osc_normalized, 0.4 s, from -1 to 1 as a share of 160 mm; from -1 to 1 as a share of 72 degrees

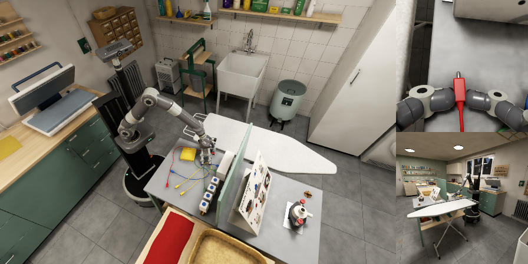R 624 360 888, 50 5 -86, 28 -95 10, 9, tips 0 -20 157, 30 110 169, 0 13 160, -30 122 160. Base. Camera 1153 -302 2134, -47 46 -75, 73 68 -4

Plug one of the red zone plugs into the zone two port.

[0.002, -0.002, 0.045, 0.000, 0.000, 0.000, 1.00, 0.000, 0.000, 0.000, 0.000, -0.017, 0.012, 0.000, 0.000, 0.000, 0.000, -0.017, 0.014, 0.000, 0.000, 0.000]
